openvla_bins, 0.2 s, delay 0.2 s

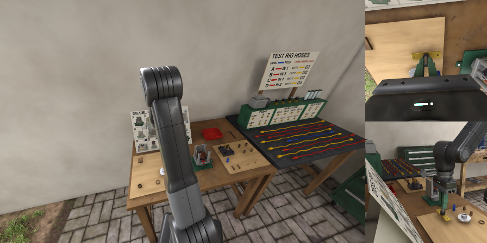R -87 210 818, 0 84 55, 97 -14 20, 10. Base. Camera 700, 0 -84 -55

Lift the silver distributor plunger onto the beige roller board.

128 130 129 128 128 128 55 128 128 128
